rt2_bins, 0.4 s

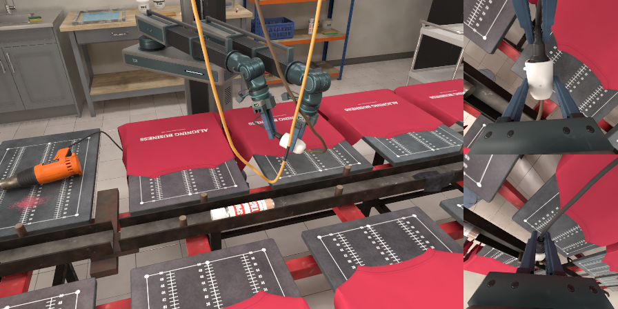R 389 656 131, 2 37 -93, -100 5 0, 14. L 395 741 119, -1 -21 -98, -100 3 1, 49. Camera 1366 1064 741, -72 -43 -55, -50 87 -2

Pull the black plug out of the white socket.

0 128 132 128 129 128 128 255 128 128 128 128 128 128 131
